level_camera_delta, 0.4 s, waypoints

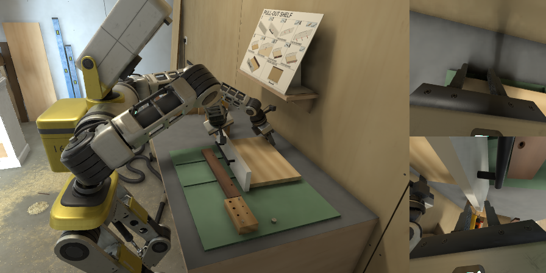R 81 503 985, 16 70 70, -88 42 -22, 30. L 318 581 1042, 51 85 14, 27 -1 -96, 45. Base. Camera 1431, 1 48 88, 100 -2 0

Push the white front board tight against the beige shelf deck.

R538500351500500500499 L538500364500501500500 B500500500
